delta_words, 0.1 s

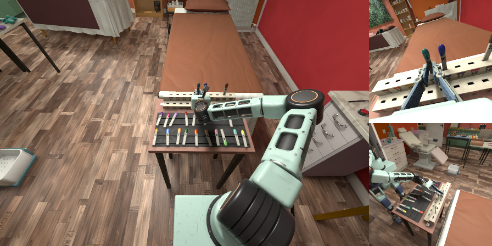R 83 615 701, 0 37 93, 100 0 0, 13. Base. Camera 713, 0 80 61, 100 0 0

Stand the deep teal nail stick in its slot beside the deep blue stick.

R near 1 open 14 B500500500
